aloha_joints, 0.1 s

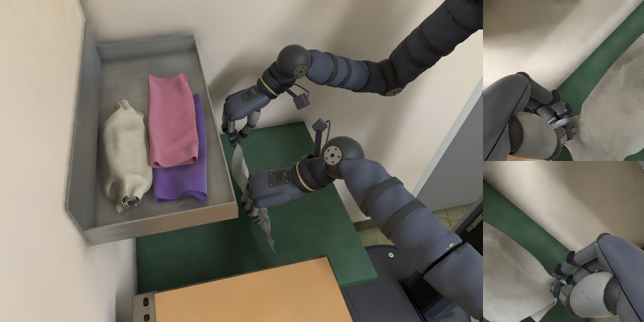R joints 8 21 2 109 20 -71 5, 550 -304 178, 15 1 -99, 99 2 15, 0, tips 21 49 121, 25 60 127, 5 48 123, -12 48 122, -28 50 109. L joints 56 7 -81 86 16 -68 65, 560 -105 174, 14 -4 -99, -94 31 -15, 0, tips 19 -47 121, 24 -58 126, 4 -52 123, -12 -50 122, -27 -52 109. Torso joints 916. Camera 713 286 818, -18 -62 -76, -96 28 -1
[0.981, 0.127, -1.413, 1.501, 0.280, -1.192, 1.130, 0.00, 0.019, -0.047, 0.121, 0.024, -0.058, 0.126, 0.004, -0.052, 0.123, -0.012, -0.050, 0.122, -0.027, -0.052, 0.109, 0.136, 0.372, 0.027, 1.906, 0.348, -1.231, 0.080, 0.00, 0.021, 0.049, 0.121, 0.025, 0.060, 0.127, 0.005, 0.048, 0.123, -0.012, 0.048, 0.122, -0.028, 0.050, 0.109, 0.916]

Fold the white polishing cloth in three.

[0.968, 0.124, -1.419, 1.490, 0.265, -1.181, 1.136, 0.00, 0.020, -0.072, 0.107, 0.019, -0.037, 0.117, 0.005, -0.046, 0.120, -0.012, -0.049, 0.122, -0.027, -0.052, 0.109, 0.124, 0.371, 0.028, 1.897, 0.347, -1.211, 0.076, 0.00, 0.020, 0.073, 0.108, 0.019, 0.035, 0.117, 0.005, 0.045, 0.121, -0.012, 0.048, 0.122, -0.028, 0.050, 0.109, 0.916]
